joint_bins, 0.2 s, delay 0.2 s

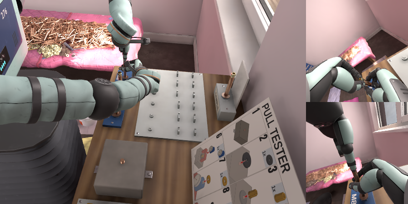R joints 76 -5 -97 42 -16 46 131, 354 260 60, -76 46 -45, 52 86 0, 0, tips 13 30 105, 14 47 105, 5 37 62. L joints 92 58 -105 123 -140 120 -37, 362 257 109, 0 0 -100, 15 -99 0, 1, tips 13 -29 104, 14 -48 105, 5 -38 52. Torso joints 262. Base. Camera 387 -512 668, 8 68 -72, 100 -8 4

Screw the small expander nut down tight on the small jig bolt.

128 128 128 128 128 128 128 0 128 128 128 128 128 128 128 128 128 135 132 114 142 107 114 112 1 128 128 128 128 128 128 128 128 128 128 128 128 128
